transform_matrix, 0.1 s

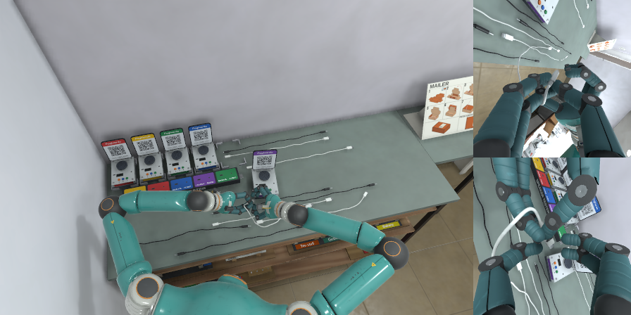R 496 -33 239, 45 70 -56, 77 2 64, 25, tips 0 -22 130, 12 21 131, -12 20 130. L 469 -20 255, 39 -71 -59, 52 -35 78, 0, tips 0 7 144, 12 -8 147, -12 3 144. Base. Camera -144 -88 1388, 58 11 -80, 17 -99 -1
right matrix: -0.456 0.769 0.448 0.496 0.715 0.016 0.699 -0.033 0.530 0.639 -0.557 0.239; gripper: 0.025; thumb: 0.000 -0.022 0.130; index: 0.012 0.021 0.131; middle: -0.012 0.020 0.130
left matrix: 0.756 0.524 0.394 0.469 0.612 -0.351 -0.708 -0.020 -0.233 0.776 -0.586 0.255; gripper: 0.000; thumb: 0.000 0.007 0.144; index: 0.012 -0.008 0.147; middle: -0.012 0.003 0.144
base: 0.000 0.000 0.000

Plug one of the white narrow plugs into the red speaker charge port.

left thumb: 0.000 -0.017 0.129; index: 0.012 0.015 0.135; middle: -0.012 0.018 0.135
base: 0.002 -0.002 0.000
